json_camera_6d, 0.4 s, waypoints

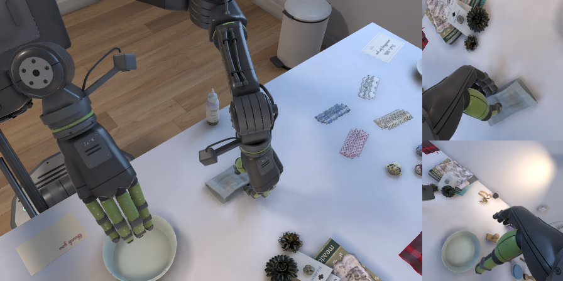R -134 89 576, 0 62 78, 61 62 -49, 96, tips 15 -12 123, 21 106 124, 4 106 125, -13 107 122, -28 104 102. L 72 85 821, -23 19 96, -57 -82 3, 26, tips 15 -26 124, 21 -67 125, 4 -67 125, -12 -68 122, -28 -70 109. Camera 1484, -1 -62 -78
{"right": {"position": [-0.134, 0.089, 0.576], "rotation": [0.791, -0.481, 0.378, 0.612, 0.619, -0.493], "gripper": 0.096, "thumb": [0.015, -0.012, 0.123], "index": [0.021, 0.106, 0.124], "middle": [0.004, 0.106, 0.125], "ring": [-0.013, 0.107, 0.122], "little": [-0.028, 0.104, 0.102]}, "left": {"position": [0.072, 0.085, 0.821], "rotation": [-0.792, 0.536, -0.293, -0.567, -0.823, 0.029], "gripper": 0.026, "thumb": [0.015, -0.026, 0.124], "index": [0.021, -0.067, 0.125], "middle": [0.004, -0.067, 0.125], "ring": [-0.012, -0.068, 0.122], "little": [-0.028, -0.070, 0.109]}}

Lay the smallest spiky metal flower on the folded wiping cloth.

{"right": {"position": [-0.134, 0.089, 0.576], "rotation": [0.791, -0.481, 0.378, 0.612, 0.619, -0.493], "gripper": 0.096, "thumb": [0.015, -0.012, 0.123], "index": [0.021, 0.106, 0.124], "middle": [0.004, 0.106, 0.125], "ring": [-0.013, 0.107, 0.122], "little": [-0.028, 0.104, 0.102]}, "left": {"position": [0.087, 0.085, 0.789], "rotation": [-0.690, 0.610, -0.390, -0.693, -0.713, 0.110], "gripper": 0.033, "thumb": [0.015, -0.023, 0.124], "index": [0.021, -0.071, 0.125], "middle": [0.004, -0.071, 0.125], "ring": [-0.012, -0.072, 0.122], "little": [-0.028, -0.074, 0.109]}}
